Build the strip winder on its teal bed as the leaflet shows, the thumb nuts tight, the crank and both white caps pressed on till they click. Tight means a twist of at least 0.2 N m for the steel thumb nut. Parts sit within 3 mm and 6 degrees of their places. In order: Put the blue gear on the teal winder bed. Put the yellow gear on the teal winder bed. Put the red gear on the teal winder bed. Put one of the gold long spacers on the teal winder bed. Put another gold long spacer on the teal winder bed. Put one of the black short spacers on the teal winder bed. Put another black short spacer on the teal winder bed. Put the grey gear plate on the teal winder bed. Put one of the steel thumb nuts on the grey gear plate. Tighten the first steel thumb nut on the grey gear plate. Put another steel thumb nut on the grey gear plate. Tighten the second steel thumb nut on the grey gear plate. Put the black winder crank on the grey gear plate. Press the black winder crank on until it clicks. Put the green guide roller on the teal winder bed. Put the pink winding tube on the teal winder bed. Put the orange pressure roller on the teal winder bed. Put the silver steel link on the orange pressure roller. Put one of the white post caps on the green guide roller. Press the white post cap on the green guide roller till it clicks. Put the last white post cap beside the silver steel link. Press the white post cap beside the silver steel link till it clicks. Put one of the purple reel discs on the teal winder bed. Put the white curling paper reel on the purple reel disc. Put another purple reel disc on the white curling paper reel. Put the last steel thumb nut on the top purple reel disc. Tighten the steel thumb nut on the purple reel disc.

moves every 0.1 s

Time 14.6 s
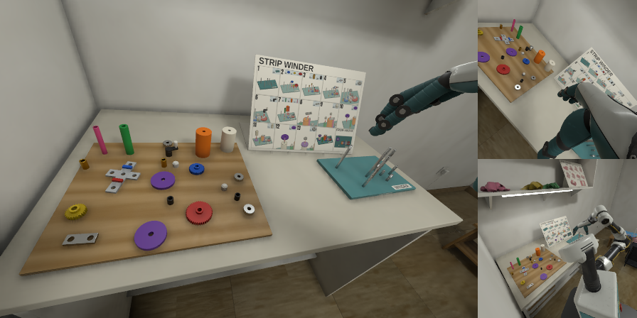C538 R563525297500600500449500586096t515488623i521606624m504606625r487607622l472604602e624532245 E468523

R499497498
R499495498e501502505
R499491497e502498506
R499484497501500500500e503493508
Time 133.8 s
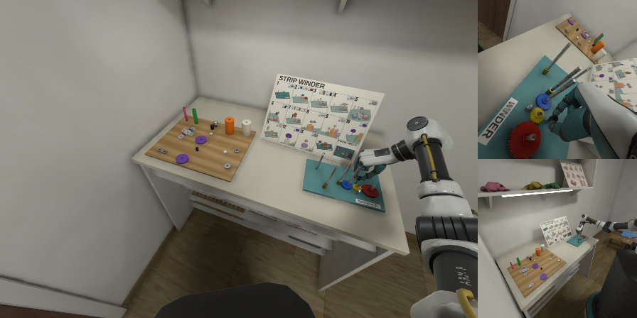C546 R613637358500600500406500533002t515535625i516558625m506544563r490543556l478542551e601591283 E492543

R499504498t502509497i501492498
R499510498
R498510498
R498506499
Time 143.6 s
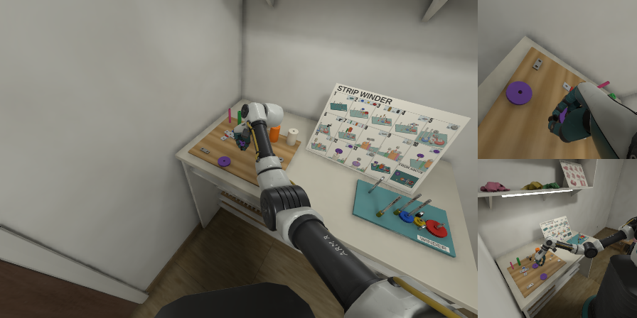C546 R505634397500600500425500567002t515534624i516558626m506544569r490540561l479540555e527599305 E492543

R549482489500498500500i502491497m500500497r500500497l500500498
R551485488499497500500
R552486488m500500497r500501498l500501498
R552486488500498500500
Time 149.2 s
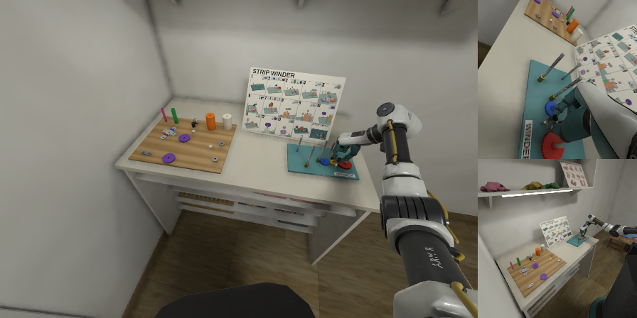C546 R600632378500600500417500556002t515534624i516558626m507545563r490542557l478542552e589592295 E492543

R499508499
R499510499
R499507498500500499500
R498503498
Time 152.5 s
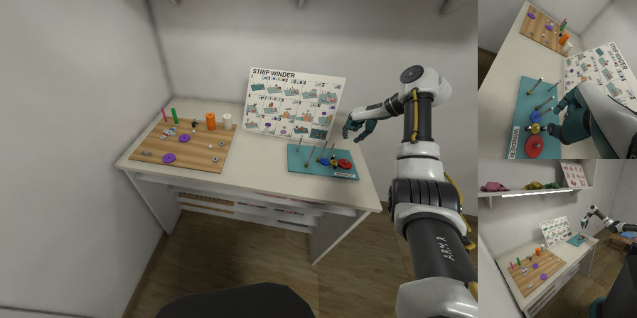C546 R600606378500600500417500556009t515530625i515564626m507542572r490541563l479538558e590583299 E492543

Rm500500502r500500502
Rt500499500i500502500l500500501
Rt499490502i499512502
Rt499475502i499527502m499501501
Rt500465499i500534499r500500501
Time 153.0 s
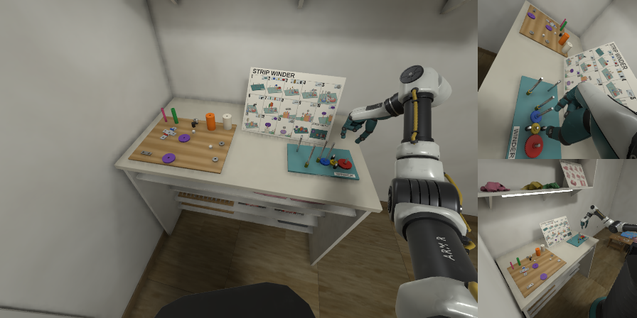C546 R600606378500600500417500556025t515520627i514577628m507543573r490541565l479539559e590583299 E492543

Rt501468497i501529496r500499501
hold
Rt500491498
hold
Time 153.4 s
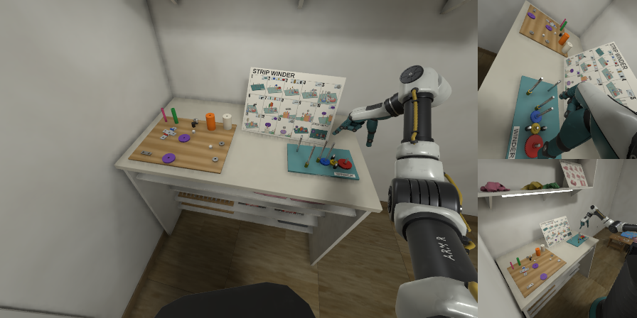C546 R600606378500600500417500556071t515488623i515604624m506543574r490540566l479539559e590583299 E492543

hold
hold
R491500500499514500500t500511501i500488501
R483501502499528501500
R479503502499534501500t500513500i500488499
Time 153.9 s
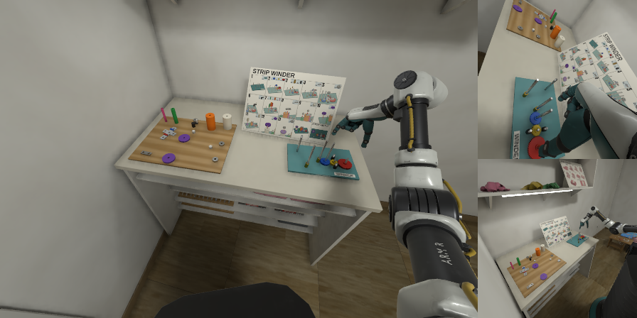C546 R596607378500600499429501571058t515496624i515594626m506543574r490540566l479539559e592588295 E492543

R479502502500534501500t500510496i499489489
R479503503500534502500t500512490i500487483
R479503503500535502500t501512484i501490485
R479504503500535502500i501497493
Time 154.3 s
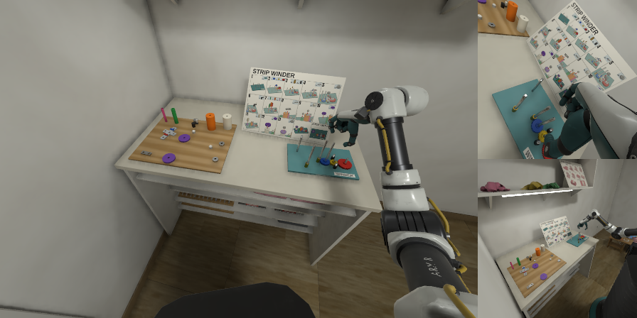C546 R588608380497600499472500596035t516512615i516578610m506543574r490540566l479539559e589599289 E492543

R479504502500534501500t500504492i500499498
R479503502500534501500t499501500i500499500
R478502503500535501500t499504500i500495498m500500497r500500497l501501498
R478503503500535501500t500501500i500499500m501500500r500501500l500501500
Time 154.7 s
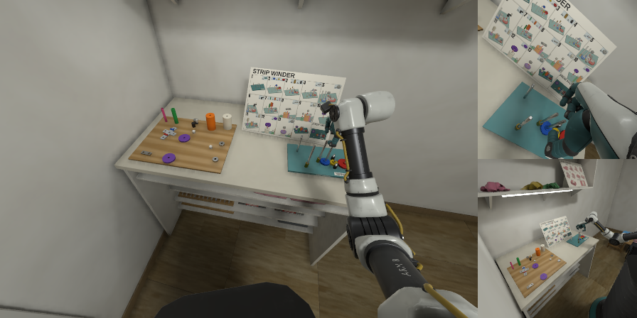C546 R580610382495600502521500598029t515516609i516576608m506543573r490540565l479539559e573608292 E492543

R478503503500534501500t501500498i500501500m500500501r500500501
R479503502500534501500m500500502l500500501
R479503502500535501500t500499499
R478504503500535501500
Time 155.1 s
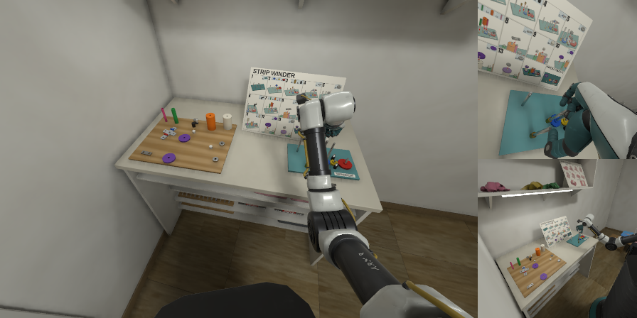C546 R572612383494600505565500576029t516516607i516577608m506543574r490540566l479539559e553611297 E492543

R478503503500534500500
R478503503501534500500
R479503503501534500500
R478503503501535500500
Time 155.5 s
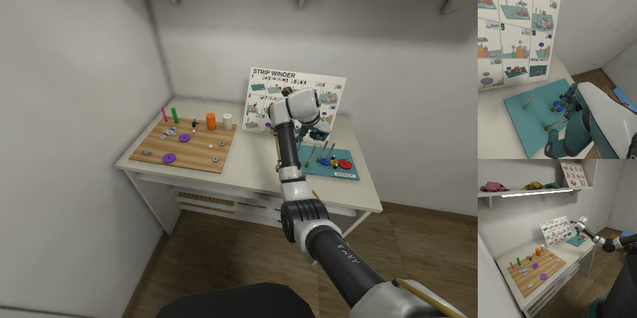C546 R564614385496599509591500541030t516516607i516577608m506543574r490540566l479539559e537606302 E492543

R478503503501535500500
R478503503501534500500
R480502503502532500500
R487500501501521499500
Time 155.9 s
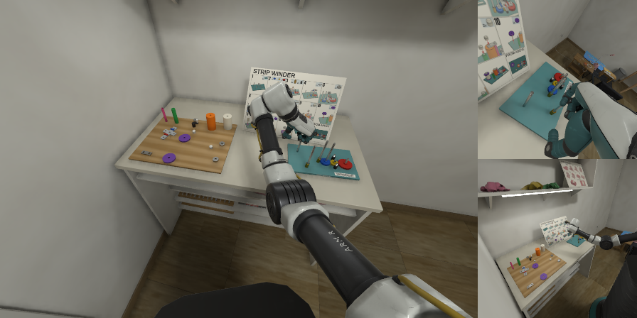C546 R555616387502599512599500487030t516516607i516577608m506543574r490540566l479539559e528594308 E492543

hold
hold
hold
B502501502
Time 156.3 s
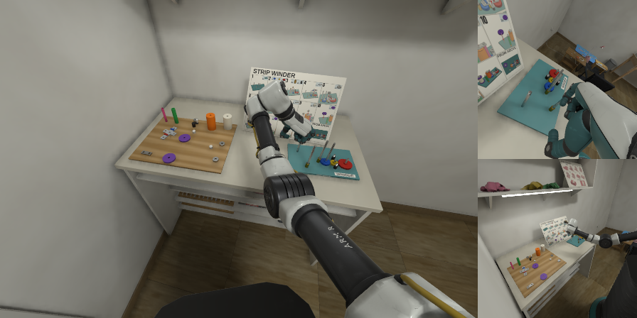C546 R554616387503599512598499480030t516516607i516577608m506543574r490540566l479539559e528592309 E492543

B506503508
R498499500 B513507517
B521512526
R497499502500500500500 B528516534
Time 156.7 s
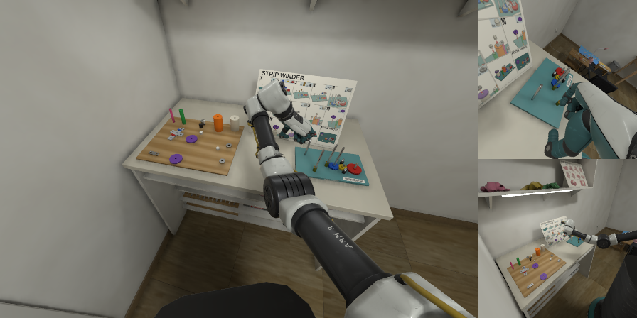C546 R553616388503599512598500480030t516516607i516577608m506543574r490540566l479539559e526592311 E492543

B533519541
B537521547
R500498498 B541524553
B543526555
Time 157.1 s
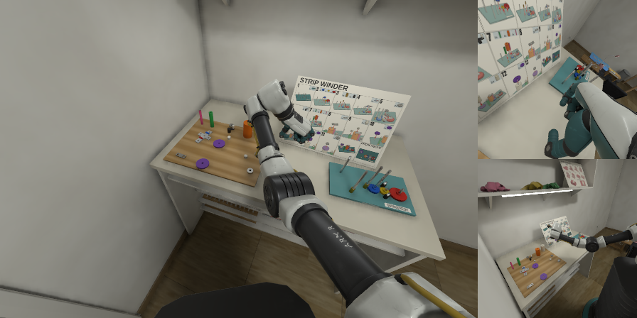C546 R553616387503599512598500480030t516516607i516577608m506543574r490540566l479539559e527592310 E492543

B545527557
B545527558
B544526557
B542525554
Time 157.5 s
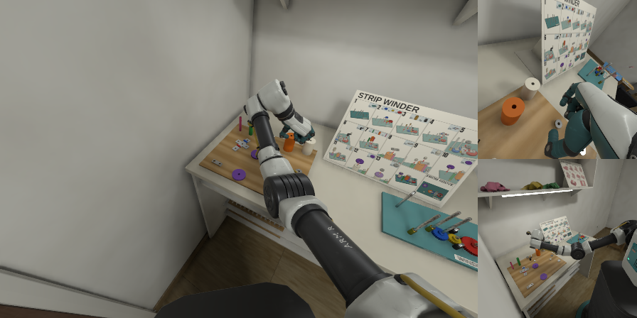C546 R554616387503599511598500480030t516516607i516577608m506543574r490540566l479539559e528592309 E492543

B539523550
B535520545
B530517538
B524514531
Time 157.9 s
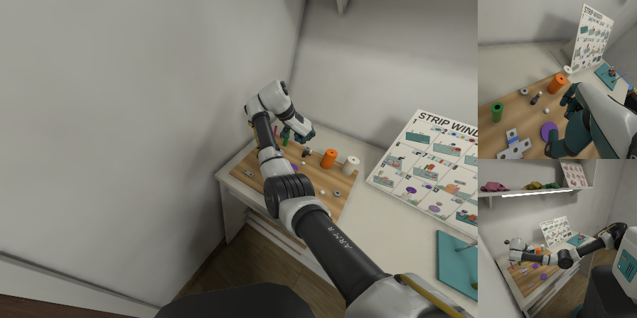C546 R554616386503599511598500480030t516516607i516577608m506543574r490540566l479539559e528592308 E492543

B517510522
B510505513
hold
hold
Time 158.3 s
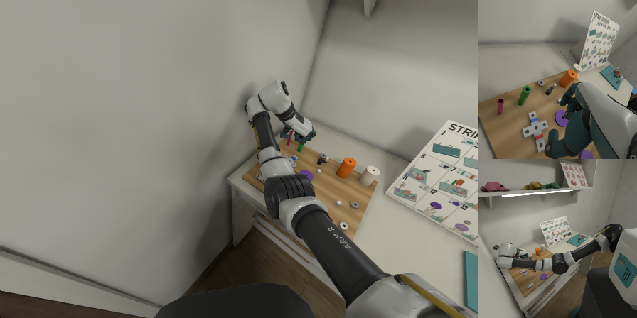C546 R555616386503599511598499480030t516516607i516577608m506543574r490540566l479539559e529592308 E492543

hold
hold
hold
hold
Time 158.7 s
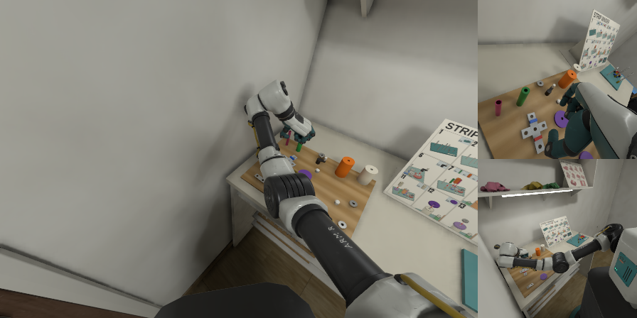C546 R554616387503599512598500480030t516516607i516577608m506543574r490540566l479539559e528592309 E492543

hold
hold
hold
R499519499
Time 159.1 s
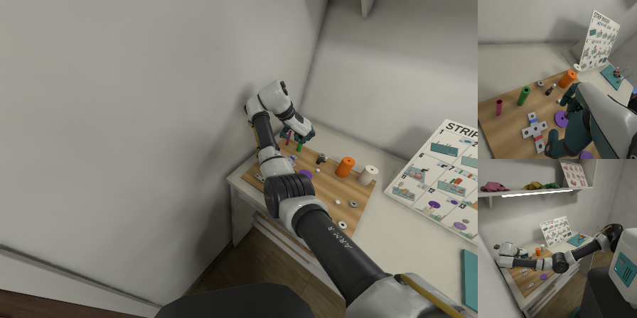C546 R554616387503599512598500480030t516516607i516577608m506543574r490540566l479539559e528592309 E492543

R499540500
R499551500
R499547500501500500500
R499545499
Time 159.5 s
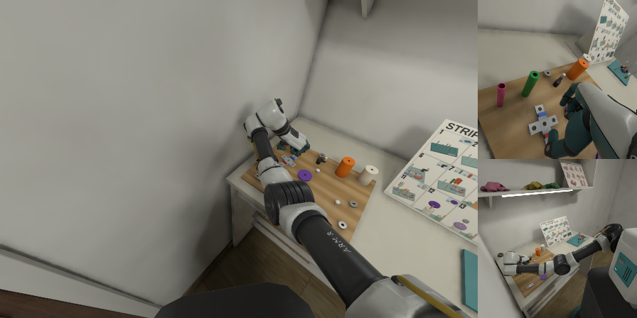C546 R554635387503599511598500480030t516516607i516577608m506543574r490540566l479539559e528597307 E492543

R499538499
R499526499
R499515498
R500505499
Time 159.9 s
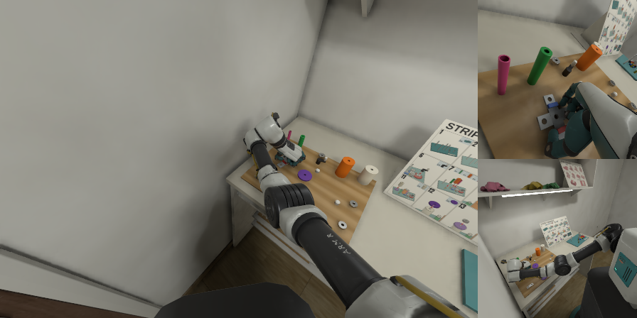C546 R554648387503599512598500480030t516516607i516577608m506543574r490540566l479539559e528598306 E492543

hold
hold
Rt501505500i501495500
hold
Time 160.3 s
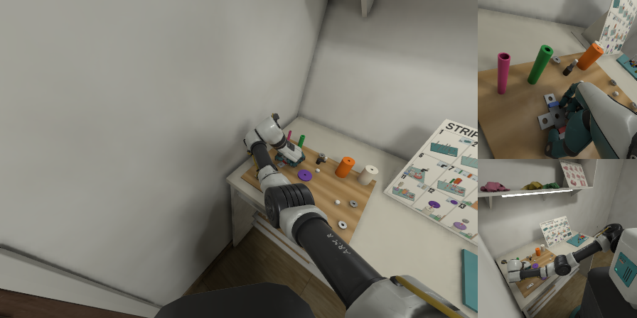C546 R554648388502599512598500480027t516518607i517575608m506543574r490540566l479539559e529598306 E492543

Ri501495500
Rt500504500i500495500
Ri500495500
Rt500501500i500500499
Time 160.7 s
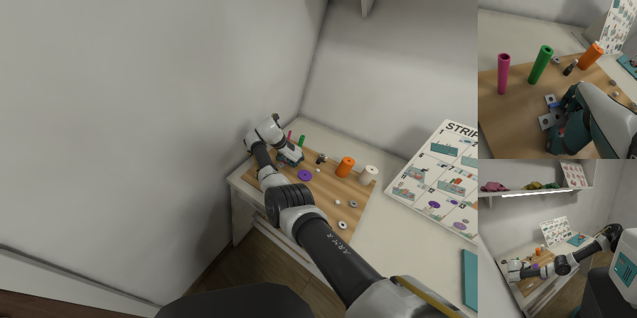C546 R554648388503599512598500480022t516521607i517571608m506543574r490540566l479539559e529598306 E492543

Rt500500499i500498499r500500499
Rt500503499i501496498m500500497r500500497l500500498
Ri501495499l501500497
Rt500505499i501494499m500500497r500500497
Ri501494498m500500497r500500497l501501498
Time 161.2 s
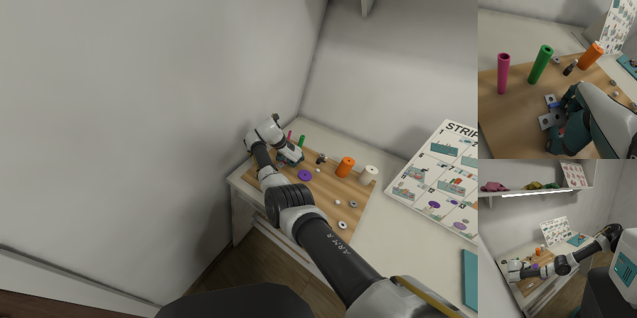C546 R554649388503599512598500480021t516521607i517570608m506543571r490540563l479539557e529598306 E492543

Rt500503499i500495499m500500497r500500497l500500498
Rt500502499i500497499m500500497r500500497l500500498
Rm500500497r500501498l500501498
Rm500500499l500501499
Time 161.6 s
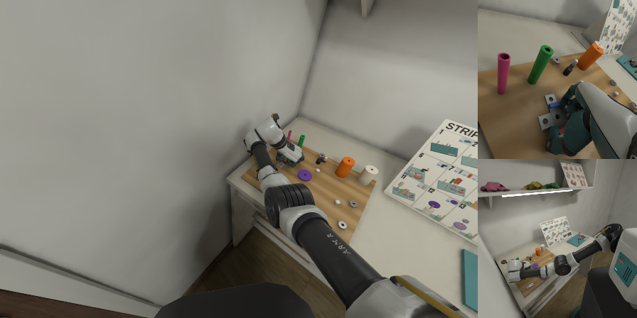C546 R554649388503599512598500480021t516521607i517571608m506544567r490540560l479541554e528598306 E492543

hold
hold
R499497498
R499489498500499500500i501496499r500501500
R501481498500497500500
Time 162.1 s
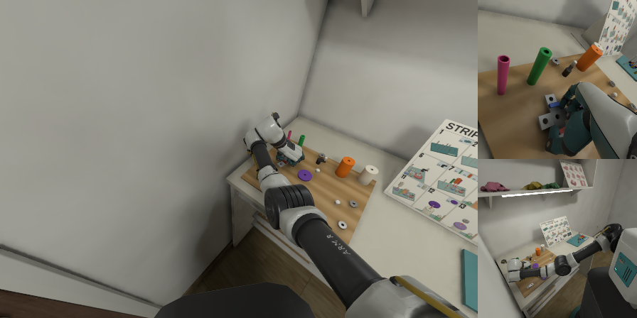C546 R554646387502599512598500481021t516521607i517571608m506544567r490541560l478541554e528598306 E492543

R506480496501488500500
R511484493500479500500t500501499
R514486490500473500500
R517484490500469500500t500502499i500495498
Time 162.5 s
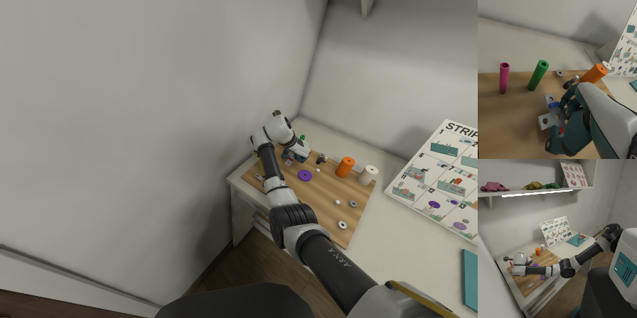C546 R559640385498599512599500512021t516521607i517571608m506544567r490541560l478541554e532608298 E492543

R518484488500465500500m500501499
R518483489500465500500t501503499i501494498r500501499l500500499
R518483489501465500500t500504499m500501498r500501498
R518483490501464500500i501493498m500500497r500501497l500501498
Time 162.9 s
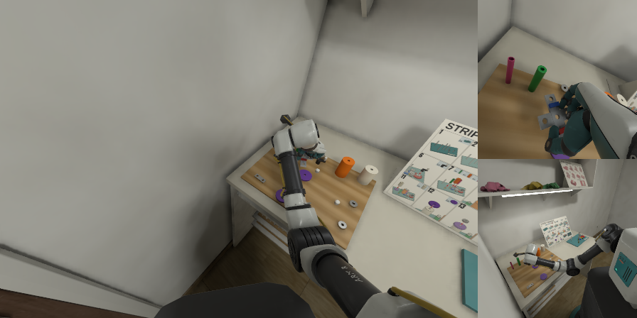C546 R566634381492599510581500559022t517521607i517570608m506545566r490542558l478541553e543619289 E492543

R518484489500465500500
R518484489500465500500m500500498l500501498
R517484490500465500500r499501499
R517483490500464500500i501494497
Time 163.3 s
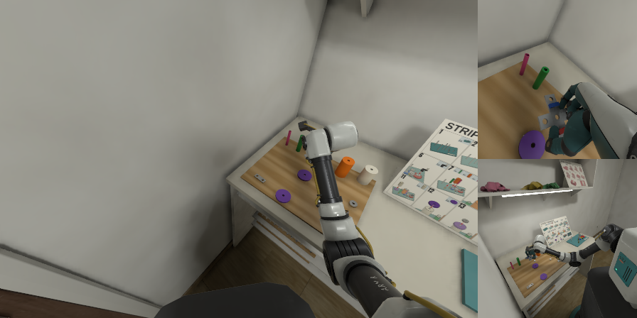C546 R573628377489599505541500591022t517521607i517570608m506545563r490543556l478542551e563620282 E492543

R517483489500465500500
R517483489500465501500
R517483490500465501500
R518483490500465501500
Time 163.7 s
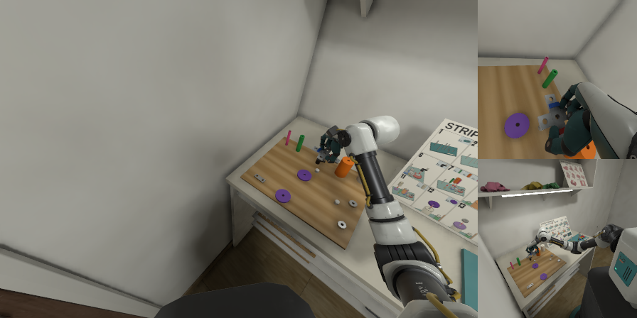C546 R580622372489599499491500600022t517521607i517570608m506545563r489543556l478542551e588611277 E492543

R518483490500465501500
R518482490500465501500
R518483490500465501500
R518483490500465501500
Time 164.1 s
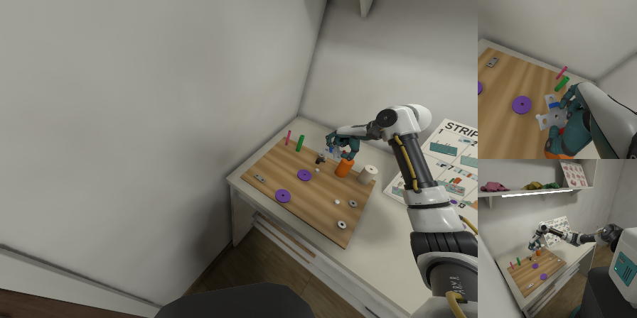C546 R588616368490599493444500583022t517521607i517570608m506545563r489543556l478542551e600597278 E492543

R514486492500472501500
R507491495500485501500
R501496497500495500500
hold
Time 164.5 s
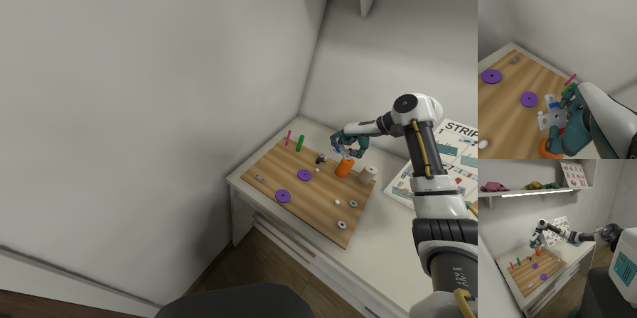C546 R591613366491599491428500569022t517521607i517570608m506545563r489543556l478542551e600593282 E492543

hold
B500499498
B498496490
B495491477
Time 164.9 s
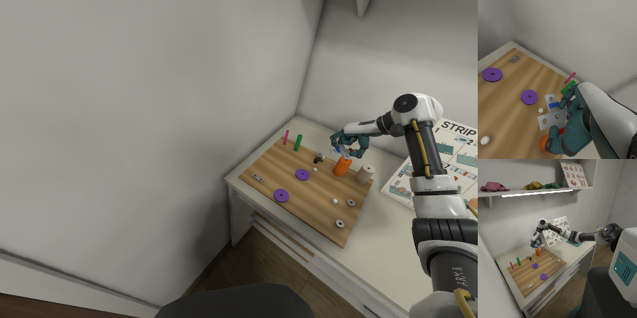C546 R591613366491599491428500570022t517521607i517570608m506545563r489543556l478542551e600593283 E492543

B492487464
B489482452
B487479442
B485476434
